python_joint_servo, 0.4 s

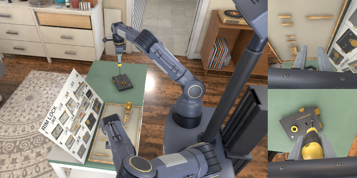R joints -4 50 -72 64 36 77 113, 502 -504 183, 0 -1 -100, 23 -97 1, 33. L joints 22 49 50 111 -57 34 -33, 452 3 116, 16 -49 -86, 98 -2 19, 22. Torso joints 565. Base. Camera 290 564 948, 7 -72 -69, -99 -12 3
right.servo_j([-0.076, 0.881, -1.261, 1.117, 0.620, 1.348, 1.967])
right.gripper.move(0.033)
left.servo_j([0.385, 0.852, 0.879, 1.938, -1.002, 0.591, -0.583])
left.gripper.move(0.022)
torso.move(0.565)
base.move(0.000, 0.000, 0.000)

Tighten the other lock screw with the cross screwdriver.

right.servo_j([-0.074, 0.874, -1.252, 1.114, 0.608, 1.349, 1.922])
right.gripper.move(0.000)
